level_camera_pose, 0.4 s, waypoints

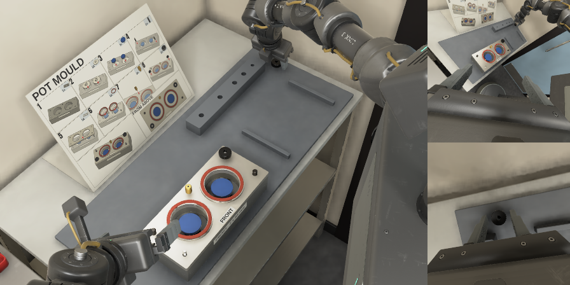R 171 1148 1241, 22 93 31, 81 1 -59, 48. L -127 768 438, 23 66 72, 95 -32 0, 110. Base. Camera 2001, -1 78 63, 100 1 0
R543787560522593531581501441048 L468692360523566572595468500110 B500500500

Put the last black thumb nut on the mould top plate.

R543787560522593530580500441001 L468692359
